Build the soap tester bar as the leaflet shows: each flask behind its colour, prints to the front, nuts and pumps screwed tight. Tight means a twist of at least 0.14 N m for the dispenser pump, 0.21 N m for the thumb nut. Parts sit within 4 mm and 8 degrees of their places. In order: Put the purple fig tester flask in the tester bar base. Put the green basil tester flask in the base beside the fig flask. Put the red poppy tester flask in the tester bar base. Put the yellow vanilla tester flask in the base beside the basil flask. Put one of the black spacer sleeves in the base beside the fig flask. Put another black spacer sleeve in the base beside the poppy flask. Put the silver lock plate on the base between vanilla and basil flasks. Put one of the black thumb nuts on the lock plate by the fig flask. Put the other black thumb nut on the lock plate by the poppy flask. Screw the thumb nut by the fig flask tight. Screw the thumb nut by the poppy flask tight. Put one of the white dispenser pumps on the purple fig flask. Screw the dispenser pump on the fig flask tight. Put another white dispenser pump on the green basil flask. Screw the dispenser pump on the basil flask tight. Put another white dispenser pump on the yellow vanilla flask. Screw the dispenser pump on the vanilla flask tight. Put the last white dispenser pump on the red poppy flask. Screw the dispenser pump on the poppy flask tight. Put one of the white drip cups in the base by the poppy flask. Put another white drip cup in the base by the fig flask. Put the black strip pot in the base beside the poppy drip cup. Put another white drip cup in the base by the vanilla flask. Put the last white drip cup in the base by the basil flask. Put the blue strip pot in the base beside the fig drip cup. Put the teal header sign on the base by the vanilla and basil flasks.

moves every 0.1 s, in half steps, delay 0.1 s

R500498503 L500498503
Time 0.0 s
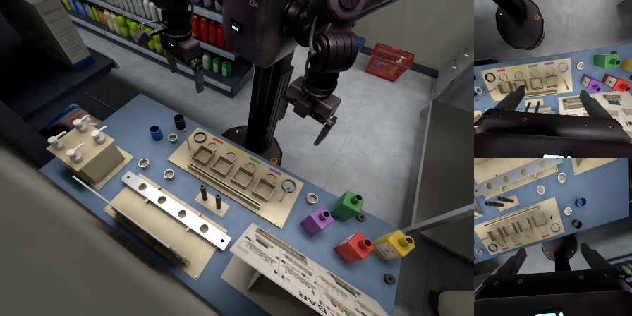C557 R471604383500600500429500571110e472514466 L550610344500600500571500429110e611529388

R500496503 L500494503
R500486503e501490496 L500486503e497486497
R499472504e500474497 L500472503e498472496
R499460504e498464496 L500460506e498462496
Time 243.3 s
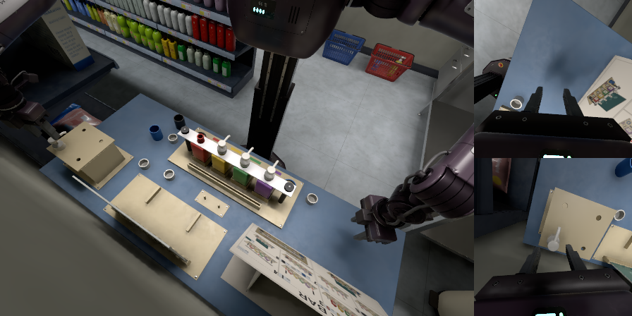C557 R361640356500600500599500485051e416545402 L599659291500600500486500401041e642548336

hold
hold
R502516504500502500500
R503534505500504500500
R503546505
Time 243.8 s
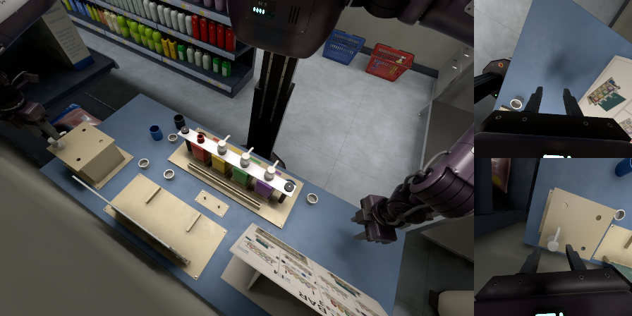C557 R361641356500600500599500484051e416546402 L599659291500600500486500401041e642548336

R502548504
R503544503500500500500
R503532503500500500460
R503516503500500500460
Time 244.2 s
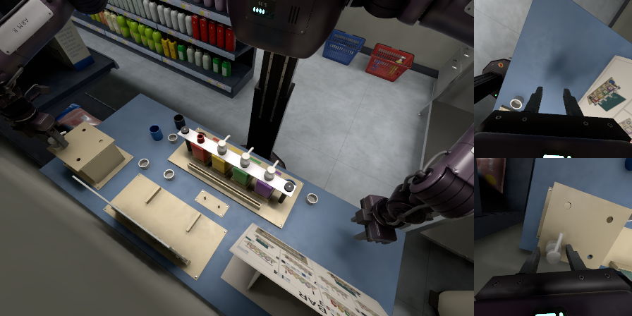C557 R360652357500600500599500483051e419553398 L599659291500600500486500401041e642548336

R503504505500500500460
hold
R505498504499500502460
hold
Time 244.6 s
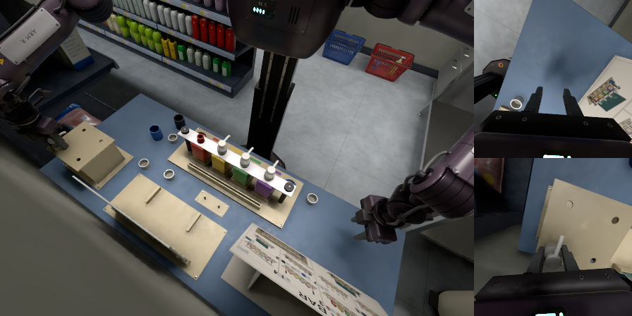C557 R360654357500600500599500483032e421556396 L599659291500600500486500401041e642548336

hold
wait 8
R503498505
hold
hold
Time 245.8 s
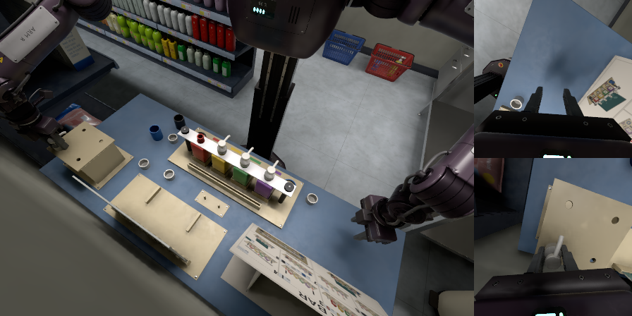C557 R360654357500600500599500483032e420556397 L599659291500600500486500401041e642548336

hold
R505470504
R505440504
R505420507
R505412507
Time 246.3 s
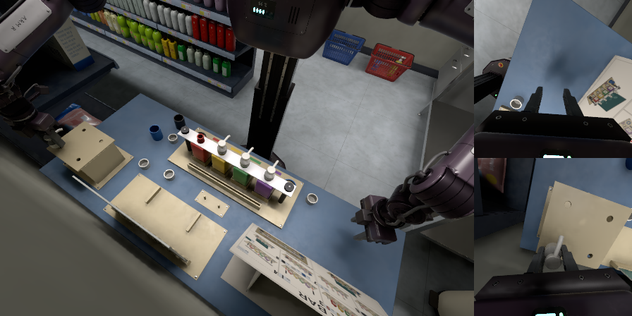C557 R360648356500600500599500483032e417550400 L599659291500600500486500401041e642548336

R505408504
R506412502
R511424502
R520438504
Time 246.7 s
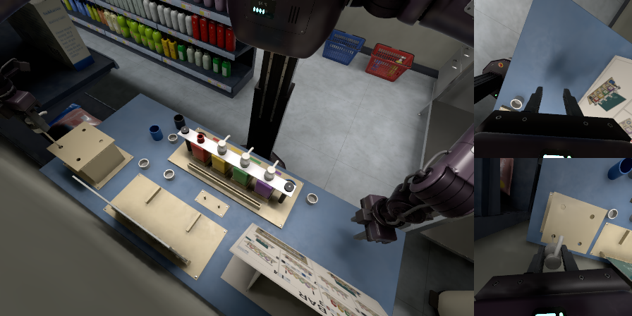C557 R361629357500600500599500483032e414539406 L599659291500600500486500401041e642548336

R550456506
R583470511
R609480512
R624486512
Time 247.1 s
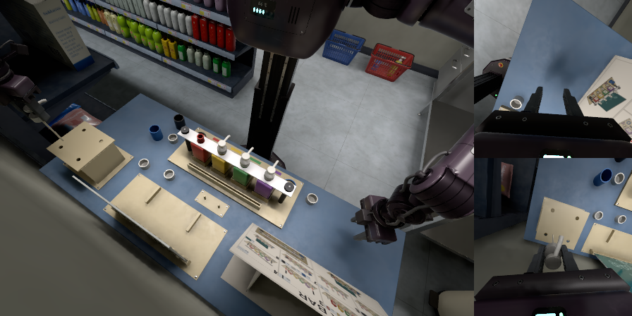C557 R371619358499600500599501483032e411532418 L599659291500600500486500401041e642548336

R631490510
R633490509e499498531
R633490509e501486520
R634492510e502486504
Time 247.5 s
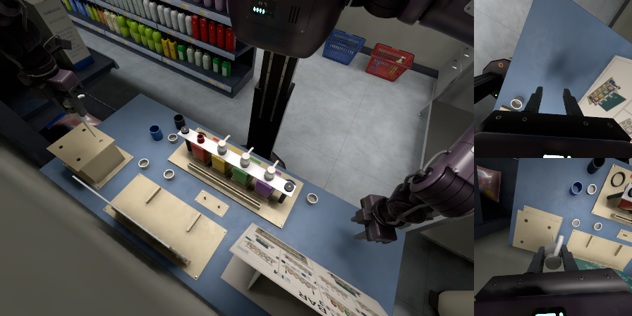C557 R398616360499600500599501483032e410532431 L599659291500600500486500401041e642548336

R633492511e501492493
R631490513501498498500e503486479
R633490511e503474469
R633492511e508470451
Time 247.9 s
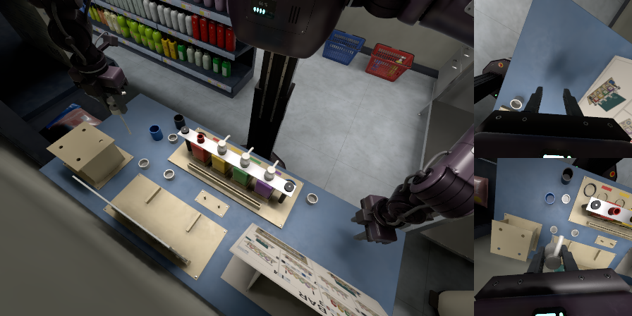C557 R427614362499600500599501484032e411530432 L599659291500600500486500401041e642548335

R634492510e510466440
R631490510e519458426
R627490512e525458419
R620494511e529468414
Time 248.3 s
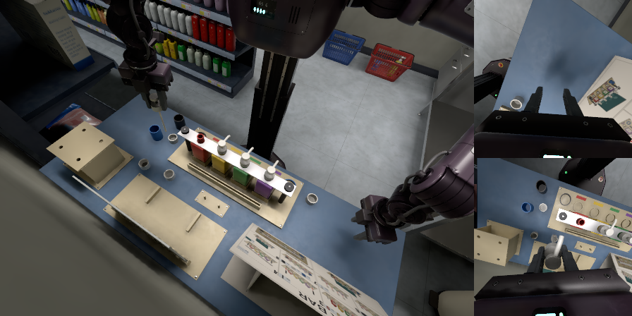C557 R455612364499600500599501484032e413522420 L599659291500600500486500401041e642548335

R597502510e531480421
R572512509
R540522506
R516526503500498497500
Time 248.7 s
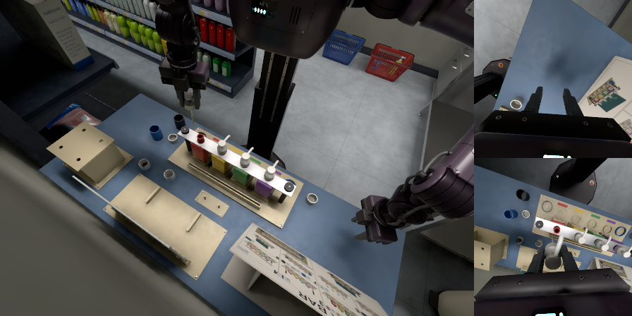C557 R476612366499600500599501484032e420517404 L599660291500600500486500401041e642548335

R503526503
R499522504
R499512504
R500504503
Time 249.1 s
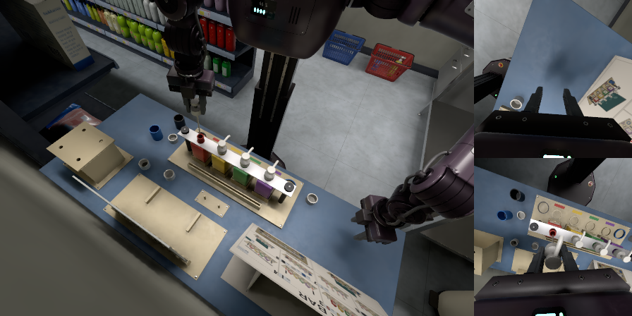C557 R478618366500600500599500485032e420520400 L599659291500600500486500401041e642548335

hold
hold
hold
hold
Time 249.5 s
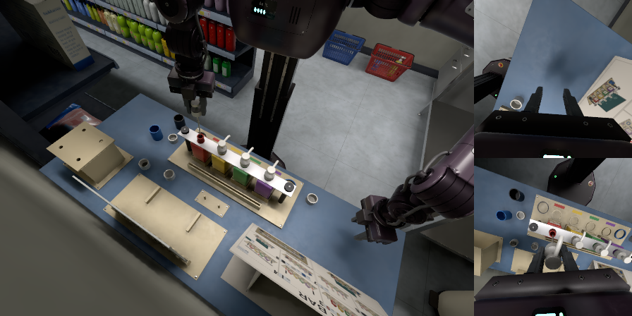C557 R479618366500600500599500485032e420520400 L599659291500600500486500401041e642548336

R497500503
R496500502
R496500502
hold
hold
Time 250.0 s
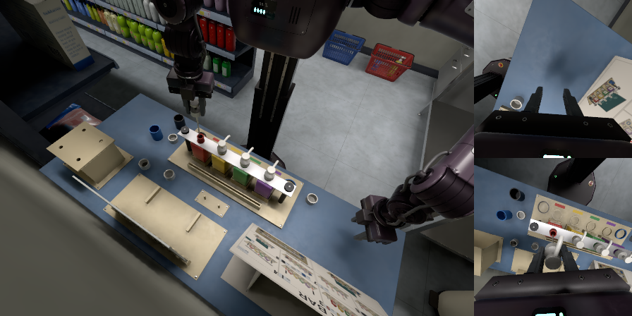C557 R478619366500600500599500485032e420520400 L599659291500600500486500401041e642548336

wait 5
R499520504
R500544506
R499568504
R499584502e505542470
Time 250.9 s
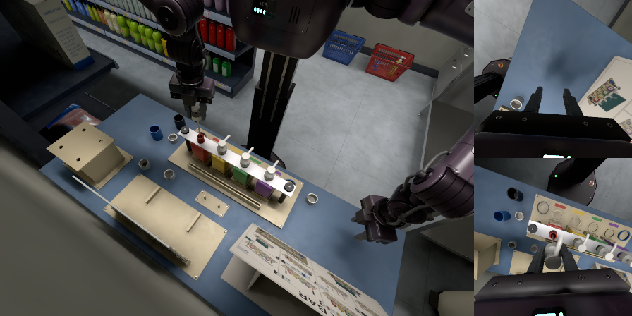C557 R478625366500600500599500485032e420523398 L599659291500600500486500401041e642548336

R497582503
R499570504
R500550506
R500530503
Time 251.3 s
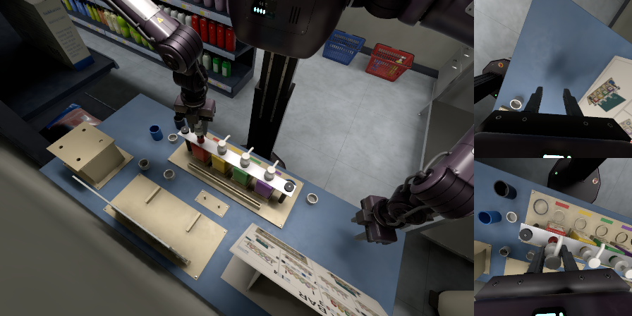C557 R478642366500600501599500485032e421533393 L599660291500600500486500401041e642548335

R499520502
R500516503
R500516503
R499514502
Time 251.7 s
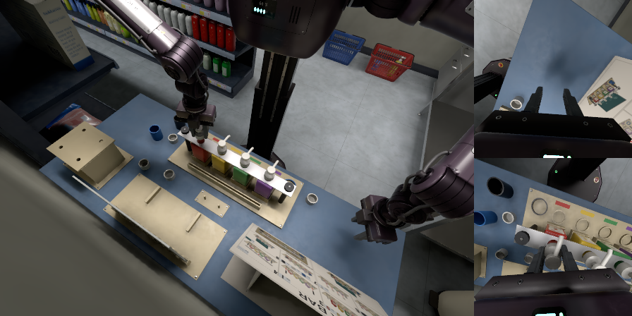C557 R478647366500600500599500485032e422536391 L599659291500600500486500401041e642548336

R497508503e497514503
hold
hold
hold
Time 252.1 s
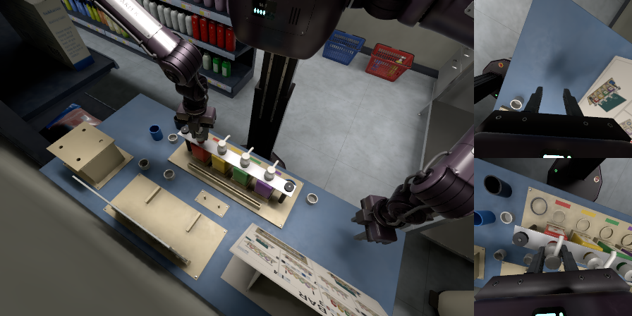C557 R478649366500600500599500485032e421539392 L599660291500600500486500401041e642549336

R499500504500546500500
R500500503500592500500
R500500503500608500500e495520506
R497500503500608500500
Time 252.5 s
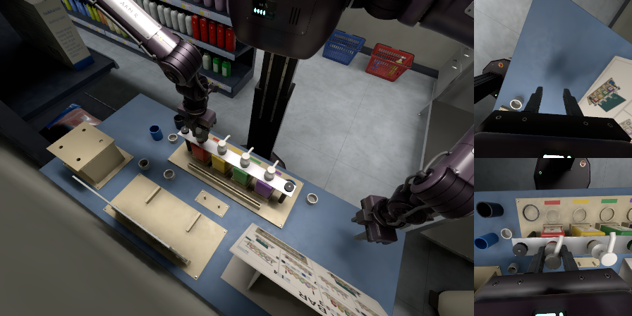C557 R478649366500600500583500444032e421541393 L599659291500600500486500401041e642549336

R497500503500608500500
R497500503500608500500e496518507
R499500502500610500500
R499500502502610501500
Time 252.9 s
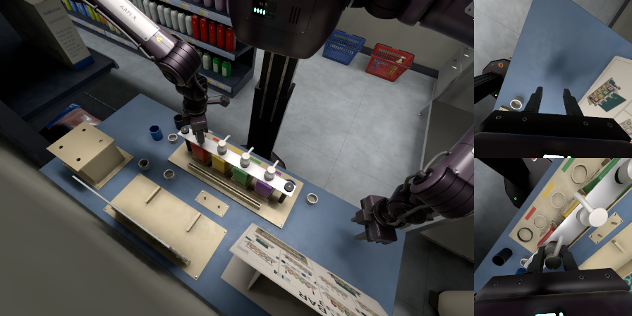C557 R478649366500600500515499401032e419545395 L599660291500600500486500401041e642548336

R499500502502608501500e500514500
R497500503500608500500
R497500503500608500500
R499500504500608500500e498514506
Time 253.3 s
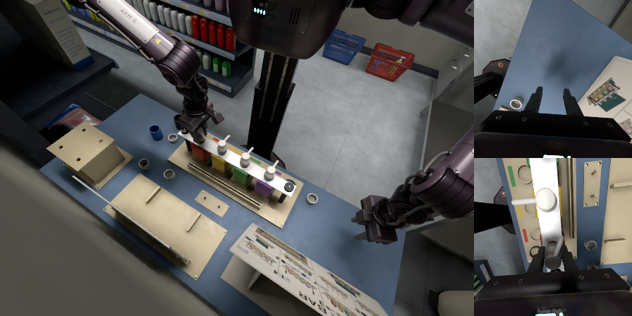C557 R478649366500600500437500422032e419549397 L599659291500600500486500401041e642548336

R499500504500608500500
R499500504500608500500
R497500503500608500500e498512506
R497500503501602498514
